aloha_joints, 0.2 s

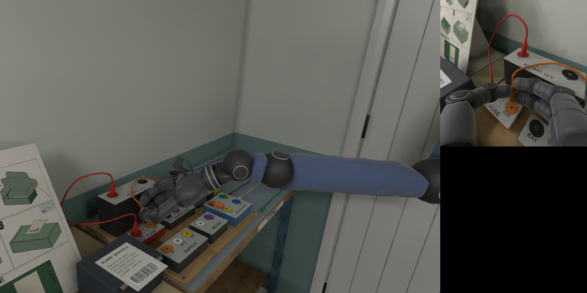R joints 18 1 -15 80 -2 -37 96, 1003 -55 897, 84 19 -51, 22 -98 0, 3, tips 0 -15 158, 15 8 160, -15 13 160. Torso joints 933. Base. Camera 742 553 1304, 13 -94 -33, -98 -16 8
[0.310, 0.013, -0.256, 1.390, -0.036, -0.651, 1.682, 0.02, 0.000, -0.015, 0.158, 0.015, 0.008, 0.160, -0.015, 0.013, 0.160, 0.933, 0.000, 0.000, 0.000]

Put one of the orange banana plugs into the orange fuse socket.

[0.309, 0.017, -0.266, 1.376, -0.031, -0.631, 1.678, 0.00, 0.000, -0.010, 0.156, 0.015, 0.002, 0.157, -0.015, 0.008, 0.157, 0.933, 0.000, 0.000, 0.000]
